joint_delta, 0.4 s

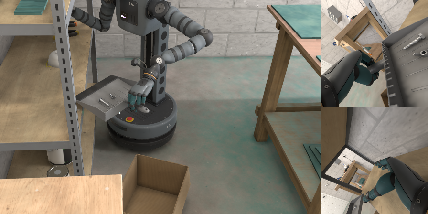R joints -15 24 34 135 78 -49 62, 407 -217 818, 49 87 0, 87 -48 -5, 96, tips 15 -12 123, 21 106 124, 4 106 125, -13 107 122, -28 104 102. L joints 42 83 -55 104 38 -35 54, 506 399 668, 31 8 -95, -94 -12 -32, 0, tips 15 -37 122, 23 -49 124, 6 -47 122, -10 -44 56, -22 -41 51. Torso joints 459. Camera 1414 1244 1601, -63 -49 -59, -64 77 4

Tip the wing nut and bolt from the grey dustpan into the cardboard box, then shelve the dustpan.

R500500499500499500500500 L400597449534284498835500t504477491i496514493m500502499r500500499l500500500
